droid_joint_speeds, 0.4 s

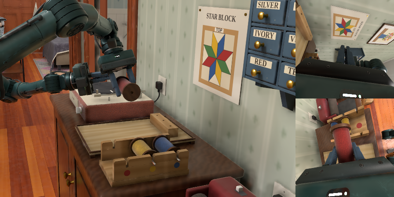R joints 123 3 -120 75 -74 97 -28, 519 -86 215, 17 -50 -85, -98 0 -20, 43. L joints 31 44 -46 127 -28 -35 -20, 519 103 221, 89 -42 20, -22 1 98, 5. Torso joints 263. Base. Camera 175 -1074 500, 37 88 -28, 92 -38 4

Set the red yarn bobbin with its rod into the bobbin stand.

[0.00, 0.00, 0.00, 0.00, 0.00, 0.00, 0.00, 0.69, 0.07, -0.18, -0.11, -0.03, -0.01, -0.12, -0.11, 1.00, 0.000, 0.000, 0.000, 0.000]
